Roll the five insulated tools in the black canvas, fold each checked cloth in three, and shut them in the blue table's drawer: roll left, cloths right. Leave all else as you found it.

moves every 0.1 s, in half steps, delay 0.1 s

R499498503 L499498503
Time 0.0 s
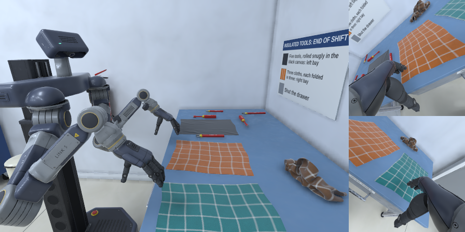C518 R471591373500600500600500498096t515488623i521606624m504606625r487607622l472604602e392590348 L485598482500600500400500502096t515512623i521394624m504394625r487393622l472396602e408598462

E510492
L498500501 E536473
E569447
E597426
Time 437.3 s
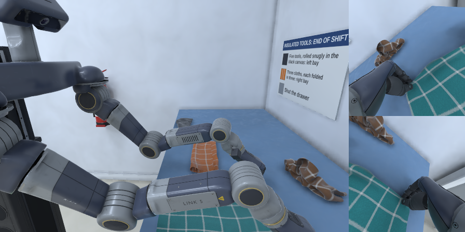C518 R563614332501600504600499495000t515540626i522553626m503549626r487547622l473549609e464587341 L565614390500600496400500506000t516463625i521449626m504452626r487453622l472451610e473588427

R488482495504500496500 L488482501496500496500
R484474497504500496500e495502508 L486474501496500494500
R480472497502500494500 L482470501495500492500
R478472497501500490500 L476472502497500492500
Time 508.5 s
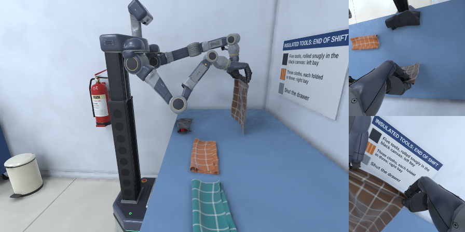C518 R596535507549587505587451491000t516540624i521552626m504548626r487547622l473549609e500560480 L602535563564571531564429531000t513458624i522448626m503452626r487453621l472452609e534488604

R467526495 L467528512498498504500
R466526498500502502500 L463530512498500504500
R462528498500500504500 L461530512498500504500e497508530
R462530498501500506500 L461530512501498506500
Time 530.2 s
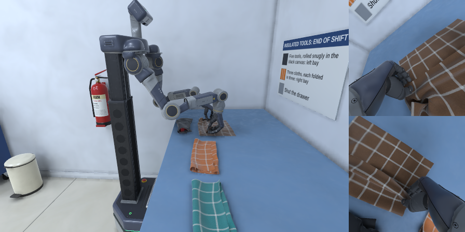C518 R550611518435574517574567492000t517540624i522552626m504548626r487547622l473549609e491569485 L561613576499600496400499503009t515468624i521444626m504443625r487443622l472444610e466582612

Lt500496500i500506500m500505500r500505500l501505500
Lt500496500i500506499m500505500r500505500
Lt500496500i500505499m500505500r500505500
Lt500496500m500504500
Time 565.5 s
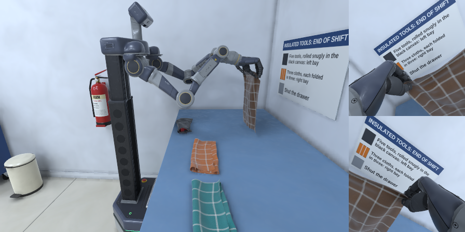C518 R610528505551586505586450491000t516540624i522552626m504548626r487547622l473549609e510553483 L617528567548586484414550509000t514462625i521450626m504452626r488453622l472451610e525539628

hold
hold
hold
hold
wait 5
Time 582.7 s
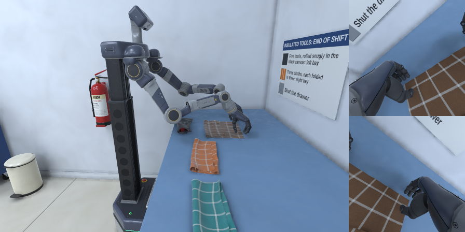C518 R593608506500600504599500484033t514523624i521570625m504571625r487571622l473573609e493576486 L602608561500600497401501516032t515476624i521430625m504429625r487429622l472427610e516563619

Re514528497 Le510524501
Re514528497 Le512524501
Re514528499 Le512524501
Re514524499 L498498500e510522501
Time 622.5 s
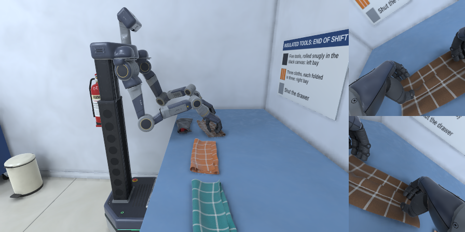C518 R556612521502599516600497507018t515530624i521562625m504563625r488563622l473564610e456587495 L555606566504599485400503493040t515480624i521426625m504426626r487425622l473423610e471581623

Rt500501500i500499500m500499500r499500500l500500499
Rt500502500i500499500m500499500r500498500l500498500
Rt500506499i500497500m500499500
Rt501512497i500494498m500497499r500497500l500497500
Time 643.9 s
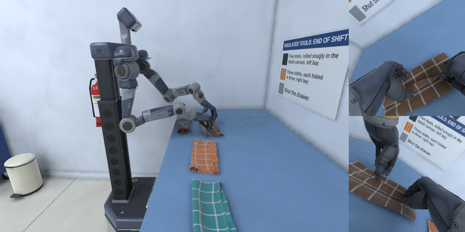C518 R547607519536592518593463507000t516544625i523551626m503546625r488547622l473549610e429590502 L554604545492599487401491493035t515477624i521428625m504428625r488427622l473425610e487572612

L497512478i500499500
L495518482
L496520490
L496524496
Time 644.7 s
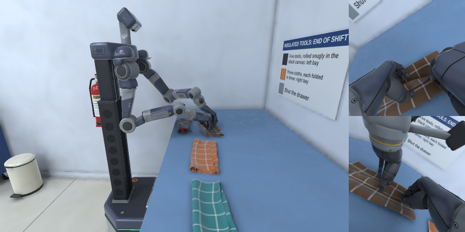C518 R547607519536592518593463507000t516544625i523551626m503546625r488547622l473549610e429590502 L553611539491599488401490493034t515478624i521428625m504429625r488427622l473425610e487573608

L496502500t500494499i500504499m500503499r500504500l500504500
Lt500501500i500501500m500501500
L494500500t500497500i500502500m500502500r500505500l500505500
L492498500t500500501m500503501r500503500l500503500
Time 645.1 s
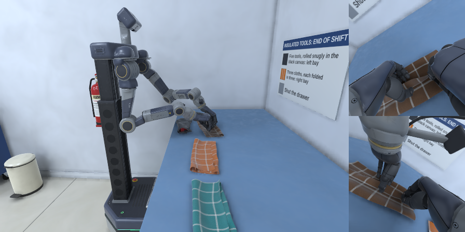C518 R547607519536592518593463507000t516544625i523551626m503546625r488547622l473549610e429590502 L553612539491599488401490493027t515473624i521431625m504432625r488432622l473429610e487573608

L492498502t500497500i500504500m500505500r500504500l500504500
L492498502t500497500r500502500
L492500500t500496500i500504500m500505499r500503500l500504500
L490500500i500504500m500503500
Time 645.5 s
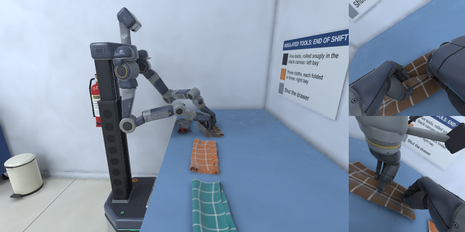C518 R547607519536592518593463507000t516544625i523551626m503546625r488547622l473549610e429590502 L551612539491599487401490493022t515472624i521434625m504436625r488436622l472434610e486574609

L490500500t500497500i500504500m500503500r500503500l500503500
L490498500t499496500i500504500m500502500
L490498500t500496499i500501500r500505500l500504500
L492500500t500498500i500502500m500501500r500501500l500501500
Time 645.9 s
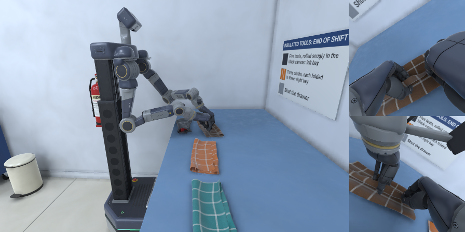C518 R547607519536592518593463507000t516544625i523551626m503546625r488547622l473549610e429590502 L550612539491599488401490493013t515468624i521439625m504440625r488439622l472438610e485575609

L494500500t500498500i500501500r500504500l500504500
Lt500494498i500503499m500502499r500503500
Lt500499500i500501500m500501500
Lt500496499i500502500m500501500r500502500l500502499
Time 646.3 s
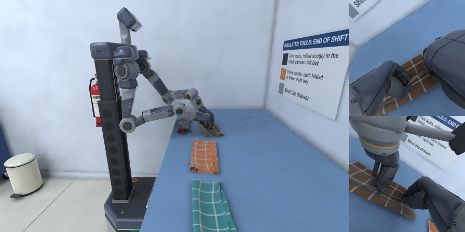C518 R547607519536592518593463507000t516544625i523551626m503546625r488547622l473549610e429590502 L549612539491599488401490493007t515463624i521441625m504441625r488444622l472442610e485575609

Lt500502500i500499500m500499500
Lt500496499i500502499m500501499l500501500
Lt501494498i500503499m500502499r500501500
Lt501493498i500504499
hold
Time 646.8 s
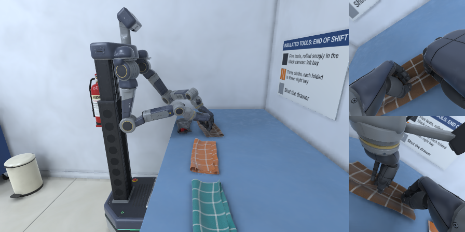C518 R547607519536592518593463507000t516544625i523551626m503546625r488547622l473549610e429590502 L549612539491599488401490493001t516459622i521444624m504442624r488446622l472444609e485575609

Lt500498500i500501500
Lt500500501m500500501
Lt500501501l500501500
Lt500502501i500501500r500501500
Lr500502500l500502500
Lt500502500
Li500499500
Lt500502500
Lt500502501
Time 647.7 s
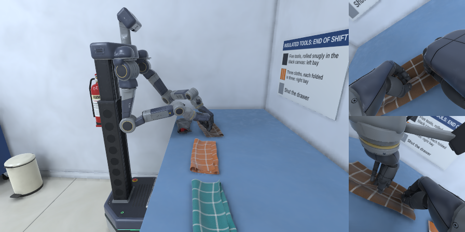C518 R547607519536592518593463507000t516544625i523551626m504546625r488547622l473549610e429590502 L549612539491599488401490493002t515461623i521444625m504443625r488448622l472446609e485575609

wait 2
L496498500498500502500
R496500502500500502500 L494498500t500501500i500499500r500499500l500499500
R494502502500500504500 L492498502500500502500t500502500i500498500m500498500r500495500l500495500
R494502500500500504500 L488496502498500504500t500505500i500496500m500495500r500493500l500493500
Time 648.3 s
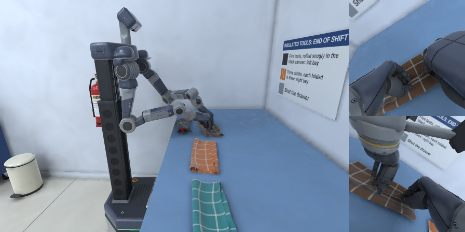C518 R547607519535592518593463507000t516544625i523551626m504546625r488547622l473549610e430590502 L548612539490599487401489493005t515463624i521443625m504443625r488448622l472446609e484575609

R492504500500500506500 L486496501498500504500i500496500r500492500
R492504500500500508500 L484496501498500504500t500505501i500496501m500496501r500493500l500493500
R492504500498500506500 L484498501498500506500
R494506500498500506500 L484498503498500506500t500503500i500497500m500497500r500496500l500495500
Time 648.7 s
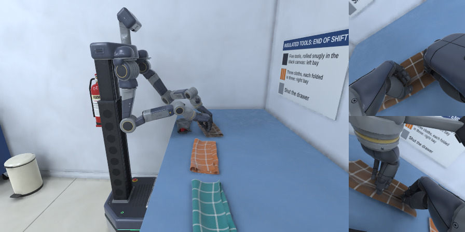C518 R545608519531593518594468507000t516544625i523551626m504546625r488547622l473549610e430590502 L546612539487598486401486493015t515468624i521438625m504438625r488439622l472438609e484576609

R494508500500500508500 L482496503498500506500r500498500e500500506
R494506500500500508500 L482496503498498504500i500498500r500498500l500498500e500500506
R496504500498500506500 L486498501498498504500t500501500
R496504500498500504500 L488498500498500504500t500501500m500499500
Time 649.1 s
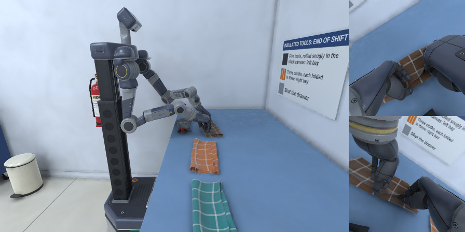C518 R544610519525595518596473507000t516544625i523551626m504546625r488547622l473549610e431590501 L542611539483597484402482493020t515471624i521435625m504436625r488435622l472433609e483576610

R496504500500500504500 L490498500
L492498502498500502500
hold
hold
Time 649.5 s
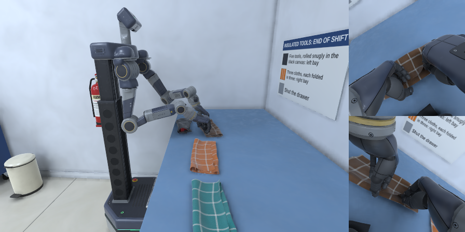C518 R544611519523596517597476507000t516544625i523551626m504546625r488547622l473549610e432590501 L540611539481597483402479493022t515471624i521435625m504435625r488434622l472432609e482577611

hold
L498500504
L498500508
R498500502500500502500 L499498514
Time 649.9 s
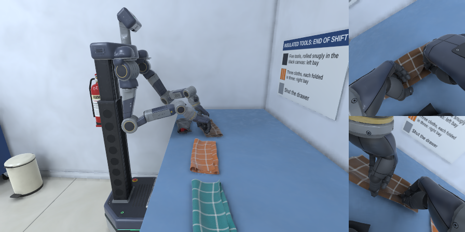C518 R544611519523596517597476507000t516544625i523551626m504546625r488547622l473549610e432590501 L540611540480597483402479493022t515471624i521435625m504435625r488434622l472432609e482577611

R498500502500500504500 L499498520
L499498526
R498500500498500504500 L497498530
L497498532
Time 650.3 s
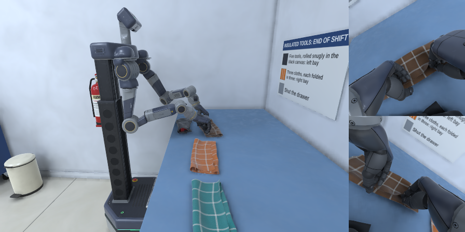C518 R543611519521596517597478507000t516544625i523551626m504546625r488547622l473549610e433590501 L540611545480597483402479493022t515471624i521435625m504435625r488434622l472432609e480578613

R498498502500500504500 L497500530
R498498500500500504500 L497500530
R498500500500500504500 L497500530
R498500500500500506500 L497498530
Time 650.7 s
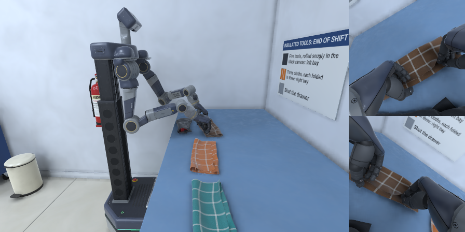C518 R543611519517597517598481507000t516544625i523551626m504546625r488547622l473549610e435590500 L540611551480597483402479493022t515471624i521435625m504435625r488434622l472432609e476580616

R498500500498500506500 L497498530
R498500500498500506500 L497500530
R498500500500500506500 L495500530
R498500500500500506500 L495498530
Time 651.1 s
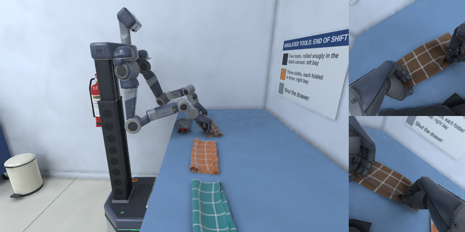C518 R543612519513598516599486507000t516544625i523551626m503546625r488547622l473549610e437590499 L540611558480597483402479493022t515471624i521435625m504435625r488434622l472432609e472582619

R498498500500500506500 L495498530e487502515
R498498502498500506500 L495500532
R498500502498500506500 L495498530
R498500500500500508500 L493498530
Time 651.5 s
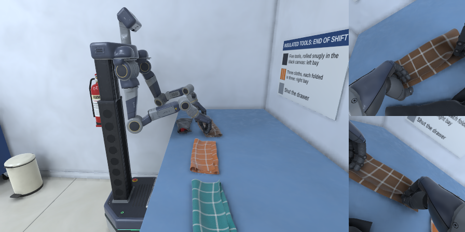C518 R543612520508598516599491507000t516544625i523551626m503546625r488547622l473549610e440590499 L539611565481597483402479493022t515471624i521435625m504435625r488434622l472432609e468583621

R498498500500500508500 L493498528
R500498500498500508500 L491498524
R498500500498500508500 L491498520
R498498500500500506500 L493498514
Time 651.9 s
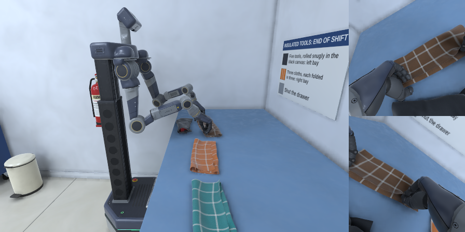C518 R543612519502599515600497507000t516544625i523551626m503546625r488547622l473549610e443589498 L537611571480597483402479493022t515471624i521435625m504435625r488434622l472432609e464584622

R498498500500500504500 L494498510
hold
R498498500500500502500
hold
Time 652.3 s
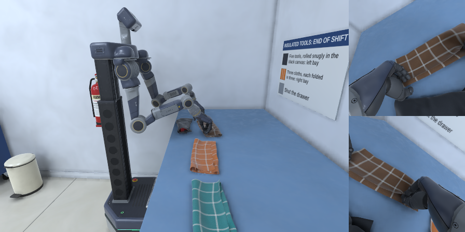C518 R542612519499599515600500507000t516544625i523551626m503546625r488547622l473549610e445589497 L537610573480597483402479493022t515471624i521435625m504435625r488434622l472432609e461585622

hold
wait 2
R500500500500500502500t500510496i498492497m501500499r500502500l500502500
Rt499503498i498497498m501504500r500504500l499505500
R498498500500500504500t499492499i498505499m500511500r501506499l500507500
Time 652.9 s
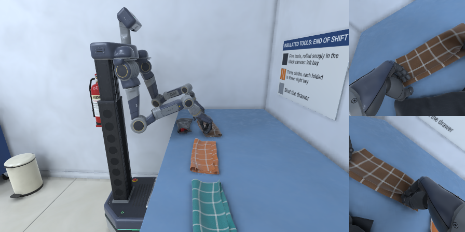C518 R543612519498599516600501507000t516544625i523552626m504546625r488548622l473550610e446589497 L537610573480597483402479493022t515471624i521435625m504435625r488434622l472432609e462585622

R498498500500500504500t498495500i499501499m500507501r500505500l500505500
R498498500500500504500t498489500i500507500m500512501r500508500l500508500
R498498500498500504500t499494500i500506500m500507500l500506500
R498496500498500504500t500493500i500507500m500507500r500508500l500506500
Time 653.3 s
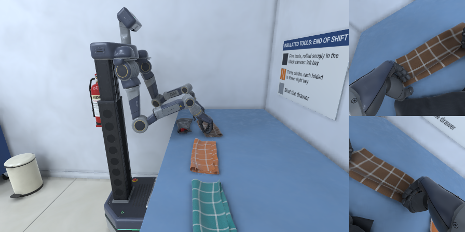C518 R543612520495599516600504507003t515538624i521556625m504556625r488555621l472558610e448589496 L537610573480597483402479493022t515471624i521435625m504435625r488434622l472432609e462585622

R498496500500500506500m500503500l500504500
R494498498500500510500t501496500i500504500m500503500r500505500l500505500
R490496496499500514500t500496500i500504500m500503500r500504500l500505500
R486496495499500516500r500503500
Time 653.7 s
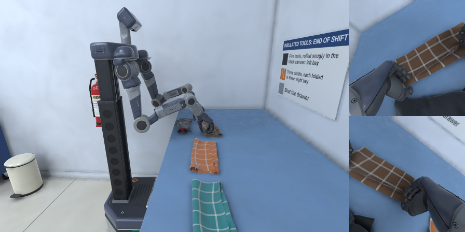C518 R542611519490598515599509507017t515531624i521563625m504563625r488563621l473565610e450588496 L537610573480597483402479493022t515471624i521435625m504435625r488434622l472432609e462585622

R482496495499500514500t500497500i500503500m500502500r500503500l500502500
R482494497498500510500i499502500
R482492497500500506500i499502500m500501500l500501500
R484492499m500501500
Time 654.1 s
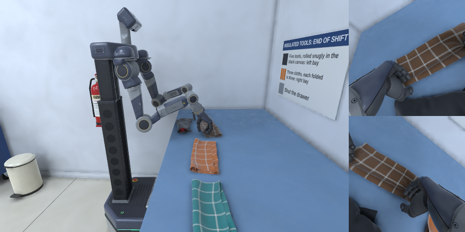C518 R538610518480597514598519507024t515527624i521567625m504566625r488567621l473569610e453587495 L537610573480597483402479493022t515471624i521435625m504435625r488434622l472432609e462585622

R486494499500500502500
R490494500
R492496500i500499500
hold
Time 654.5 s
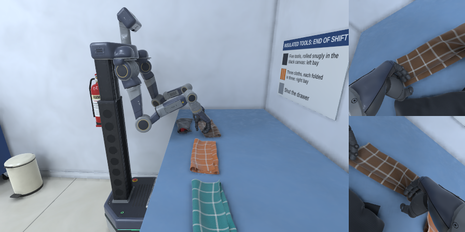C518 R536609518478597514598521507026t515527624i521568625m504567625r488567621l473569610e452588495 L537610572480597483402479493022t515471624i521435625m504435625r488434622l472432609e462585622

hold
hold
R500490500t500497500i500503500m500502500r500503500l500503500
R502482498t500495500i500505500m500504500r500505500l500505500
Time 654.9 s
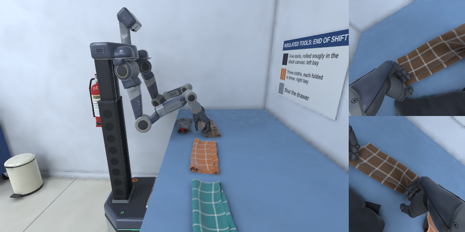C518 R535609518478597514598521507026t515526624i521567625m504567625r488567621l473569610e452588495 L537610573480597483402479493022t515471624i521435625m504435625r488434622l472432609e462585622

R502482498500500496500m500504500
R502484498500500492500t500496500i500504500m500504500r500504500l500504500
R500484498502500490500t500497500i500503500m500503500r500503500l500503500
R500484498502500490500
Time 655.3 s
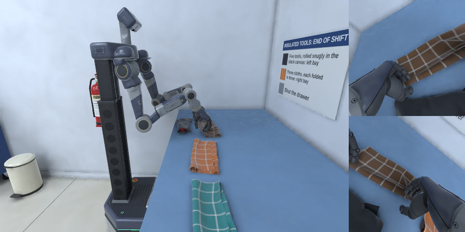C518 R536605518482597514598517507037t515521624i521573625m504573625r488573621l473575610e453588495 L537610573480597483402479493022t515471624i521435625m504435625r488434622l472432609e462585622

hold
R500496500
hold
hold
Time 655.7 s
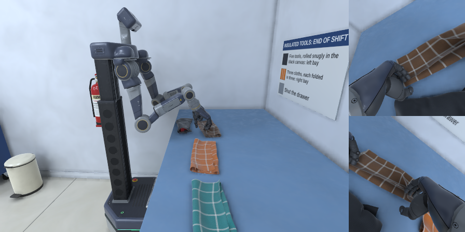C518 R537604518485598515599514507039t515520624i521574625m504574625r488575621l473576610e452588495 L537610572480597483402479493022t515471624i521435625m504435625r488434622l472432609e462585622

R498502500500500498500 L498494500
R496504500500500494500t500501500m500499500r500497500l500497500 L500490498
R496506500500500490500i500499500r500499500l500499500 L504484496
R496508500502500488500i501500500r500498500l500498500 L506480492
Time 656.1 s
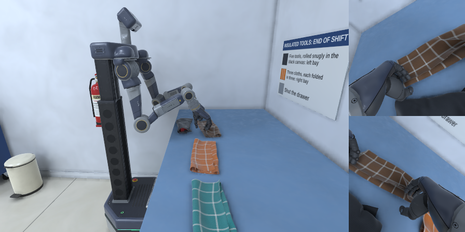C518 R537604518488598515599511507039t515520624i521574625m504574625r488573621l473575610e450588496 L537609572480597483402479493022t515471624i521435625m504435625r488434622l472432609e462585623

R496508500504500488500t501505500i500498500m500499500r500495500l500496500 L509478486
R496508500503500486500t500502500i500498500m500498500r500499500l500499500 L511480478498500500500
R496510498503500486500t500503500i500498500r500496500l500496500 L511484464496500500500
R496510498506500488500t500499500i500498500m500498500r500501500l500501500 L512488452496498502500
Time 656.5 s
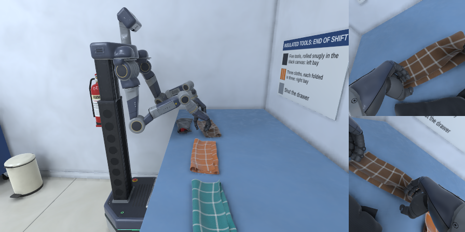C518 R537606518498599517600501507034t515523624i521572625m504572625r488570621l473572610e443589498 L540605568480596482403479493022t515471624i521435625m504435625r488434622l472432609e468582623

R496508498506500488500t500503500r500496500l500496500 L514488439494498502500
R496506498506500488500t500499500i500501500r500501500l499500500 L513490431
R496506500508500488500t500504500i500498500m500498500r500496500l500496500 L511490430494498500500e545476476
R496506500508500488500t500499500i500499500m500499500r499500500l500500499 L509492430494498500500
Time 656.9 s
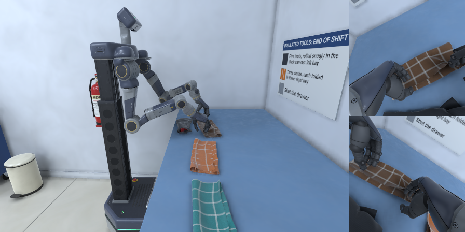C518 R537608518507598521599492507032t515524624i521571625m504571625r488569621l472570610e436590500 L543603554479595478403477493022t515471624i521435625m504435625r488434622l472432609e477579618

R496506500506500488500t500504499i500497499m500498499r500497500l500497500 L510494436494500500500
R496504498504500490500t500499500i500499500m500499500r500503500l500503500 L508496442494500500500
R496502500504500494500m501500500 L504502446
Ri500501501m500501501 L502506450
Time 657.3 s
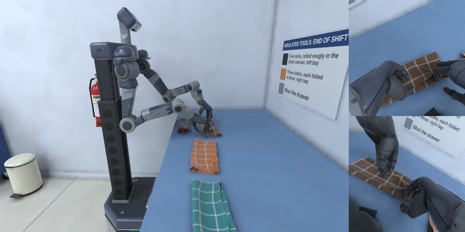C518 R536609517514596525598483507028t515526624i521569625m504569625r487568621l473570609e430590502 L545602540478594475403476493022t515471624i521435625m504435625r488434622l472432609e485574612

R498502500m500501500 L502510458
L503514466
L501514480
L498514494
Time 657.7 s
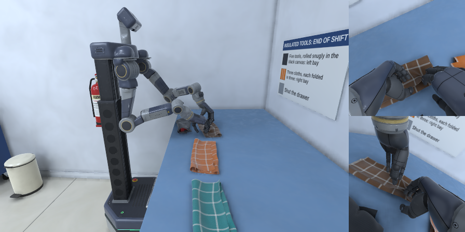C518 R536610517515595526598483507030t515525624i521569626m504570625r487570621l473571609e429589503 L546605531478594474403476493022t515471624i521435625m504435625r488434622l472432609e488572606

L496516500
L496518502
L496518502
L496516502
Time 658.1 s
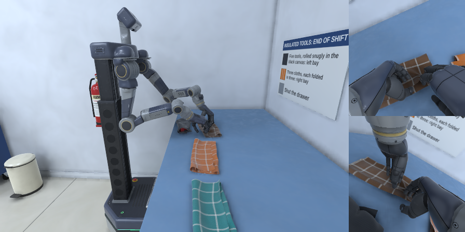C518 R536610517515595526598483507030t515525624i521569626m504570625r487570621l473571609e429589503 L546609531478594474403476493022t515471624i521435625m504435625r488434622l472432609e487573606

L496512502
L496508502
hold
hold
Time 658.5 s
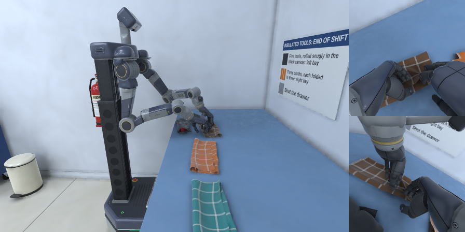C518 R536610517515595526598483507030t515525624i521569626m504570625r487570621l473571609e429589503 L545611531478594474403476493022t515471624i521435625m504435625r488434622l472432609e486574606

L498498500
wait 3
L498500500
hold
hold
R498498500 L498500502
R498496500t500499500l500501500
R496494500 L498500500
R492492498i500501500r500501500 L498500500
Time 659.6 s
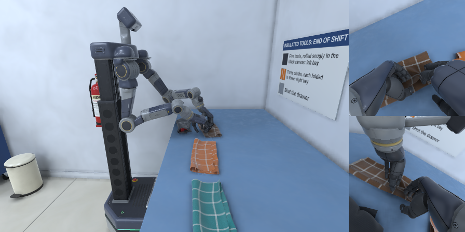C518 R536610517515595526598483507030t515524624i521569626m504570625r487570621l473572609e429589503 L545612531479594474403476493022t515471624i521435625m504435625r488434622l472432609e486574606

R488488494
R486484493t500499500m500501500r500501500l500501500
R488486492
R488486492r500501500
